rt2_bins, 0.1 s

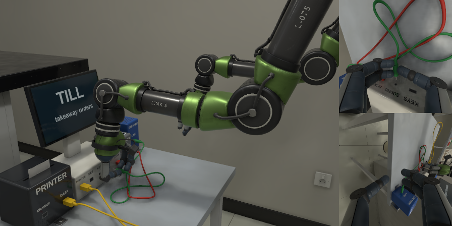R 562 62 72, -12 72 -68, -36 61 71, 25, tips 0 -22 145, 12 20 147, -12 20 147. L 535 353 30, 13 -40 -91, -17 89 -42, 4, tips 0 11 128, 12 -11 131, -12 -9 130. Base. Camera -101 824 461, 66 -68 -31, -72 -69 0

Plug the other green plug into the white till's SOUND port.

0 128 128 128 128 128 128 204 128 128 128 128 128 128 128 128 128 130 129 128 129 127 124 255 128 128 128 128 128 128 128 128 128 128 128 128
